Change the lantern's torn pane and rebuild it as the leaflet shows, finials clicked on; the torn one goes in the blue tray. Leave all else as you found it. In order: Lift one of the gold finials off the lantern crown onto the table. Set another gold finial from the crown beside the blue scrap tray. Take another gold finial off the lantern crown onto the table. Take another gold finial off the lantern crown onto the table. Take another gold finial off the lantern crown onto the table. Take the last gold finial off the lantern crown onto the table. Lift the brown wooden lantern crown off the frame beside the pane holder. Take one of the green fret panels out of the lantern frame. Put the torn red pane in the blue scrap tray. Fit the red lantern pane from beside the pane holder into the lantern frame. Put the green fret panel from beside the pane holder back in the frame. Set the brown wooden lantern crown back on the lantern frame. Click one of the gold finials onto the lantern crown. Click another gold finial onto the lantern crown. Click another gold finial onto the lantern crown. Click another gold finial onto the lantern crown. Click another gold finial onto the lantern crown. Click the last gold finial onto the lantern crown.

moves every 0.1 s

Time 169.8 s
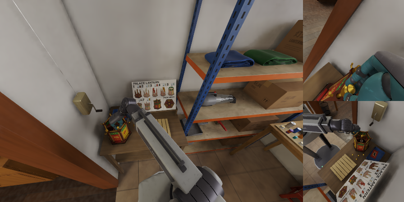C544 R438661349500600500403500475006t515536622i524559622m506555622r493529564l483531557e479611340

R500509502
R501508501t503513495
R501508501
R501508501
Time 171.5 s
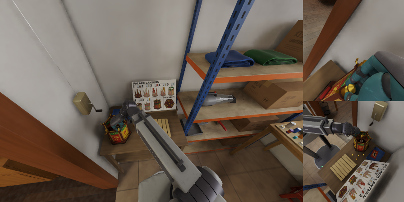C544 R438667349500600499403500475004t515537621i523560622m505553621r493529564l483531557e479617340

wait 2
Rt503518492i499490497m500494497
R501497500t501506498i500497499m500498499
Rt500499500i499500500m500501500r500500499
Ri499501500r500500499
R501496500t500499500m500501500r499500500
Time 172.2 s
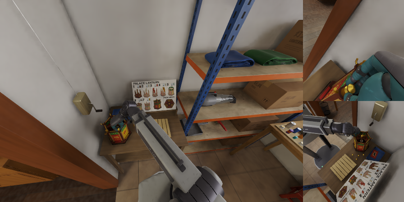C544 R438667349500600499403500475007t515536621i523561623m506555621r493529564l483531557e479617340

R501493500i500501500r499500500
R501483500500501500500t500498499i500503500m500502499r500501500
R503473502500504500500t501493499i500508500m500509499r500500503l500499504
R510469512500510500500t501491500i500509500m500512500l499500505
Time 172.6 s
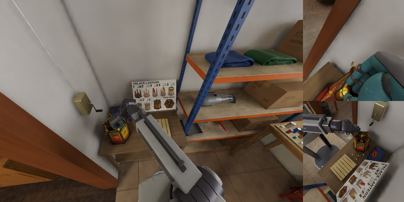C544 R438662349500600499403500476012t514533621i523564623m506557621r492529565l483531557e479611340

R518473524500515500500t500494501i500506501m500509502r499499507l499501509
R524482534500518500500i501501501r499500506l500501508
R527494538500519500500i501499500m500501501r500500505l500501504
R527508537500519500500i500498499r500501503l500501502
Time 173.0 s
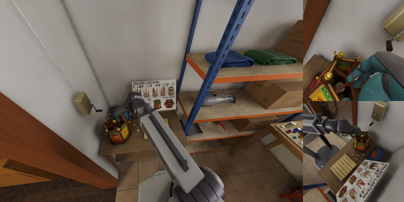C544 R447652362500600499400500502028t515526622i524570623m506568623r492529574l482531566e488605344

R526520534500519500500r500501503l500501502
R523530530501519500500i500499500r499502504l500501505
R520536527501519500500
R517541524501519499500
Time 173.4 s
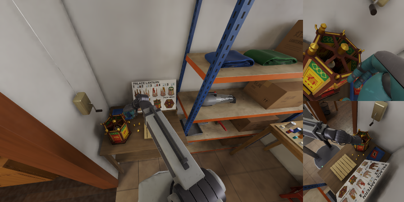C544 R456664374499600499404500529028t515526622i524569623m506568623r491531578l482533570e495614348

R516542522501519499500
R515543520501520500500
R515544519501520500500
R515544518501519499500
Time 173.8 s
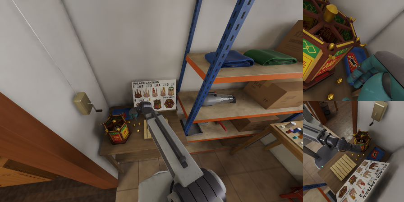C544 R462682383500600499416500555028t515526622i524569623m506568623r491531579l482533571e498629349

R514544518501519499500
R513544517501519500500
R512542516501518500500
R509537512501515499500
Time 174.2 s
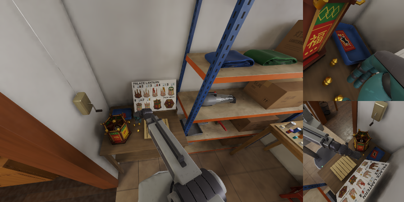C544 R467700390500600499434500575028t515526622i524569623m506569623r491531579l482533571e499643350

R505530507501512499500
R502518502500507500500
hold
hold
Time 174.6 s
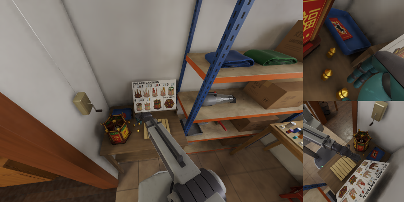C544 R469708391500600500443500582028t515526622i524569623m506569623r491531579l482533571e498650349

R501500501
R501501501t500502500i500498500m501498500
R502509502t500505500i500495500m501495500
R502517503501500499500t500508500i500492499m500492500
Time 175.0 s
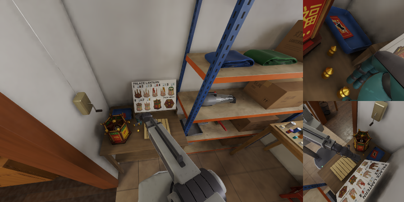C544 R469710392500600500443500582021t515529622i524566623m507565623r491531579l482533571e498651349

R502516503t500505500i500494500m500495500
R501511501500500500500t500504500i500496499m500495500
R501505501t500504500i500499500
Rt501503499i499500500m500498499r500500499
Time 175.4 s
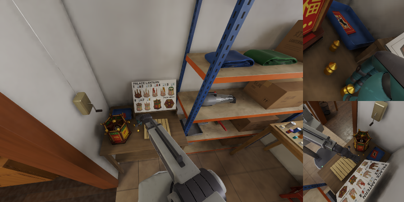C544 R469714392501600500443500582011t515534622i524561623m507559623r491531579l482533571e497655350

Rt501509497i499497500m499496498r500499497l501499498
Rt502515493i498492498m499493496r500499496l501499496
Rt502516493i499490497m499493496r500499496l502499496
Rt503515494i498488497m500494498r500499496l502500496
